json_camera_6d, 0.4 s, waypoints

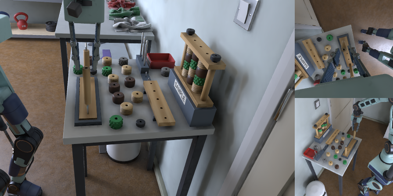R -174 -103 701, -12 82 56, -97 2 -24, 33. Camera 541, 11 -82 -57
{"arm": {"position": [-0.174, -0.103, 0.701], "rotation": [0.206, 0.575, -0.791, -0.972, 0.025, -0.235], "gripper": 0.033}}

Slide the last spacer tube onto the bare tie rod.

{"arm": {"position": [-0.174, -0.103, 0.701], "rotation": [0.206, 0.576, -0.791, -0.972, 0.026, -0.234], "gripper": 0.013}}
